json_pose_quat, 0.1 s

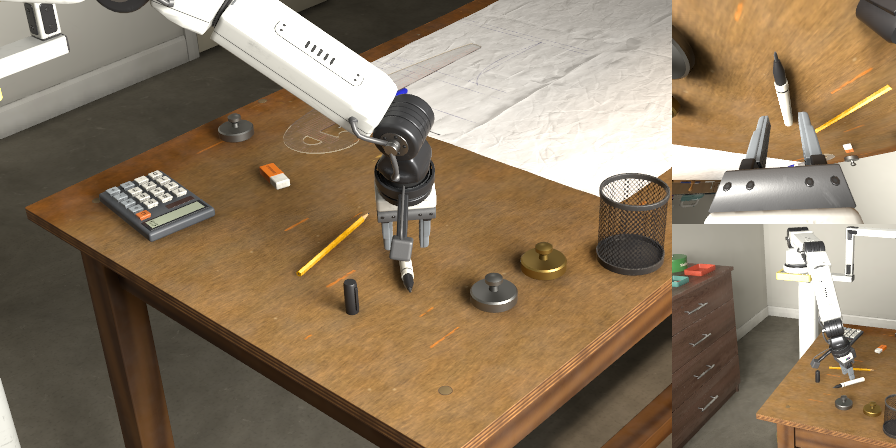R 593 356 49, -23 21 -95, -68 -73 0, 32. Camera 1405 -488 777, -64 57 -51, 70 71 -8
{"arm": {"position": [0.593, 0.356, 0.049], "rotation": [0.057, -0.919, 0.362, 0.148], "gripper": 0.032}}

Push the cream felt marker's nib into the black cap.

{"arm": {"position": [0.593, 0.354, 0.041]}}
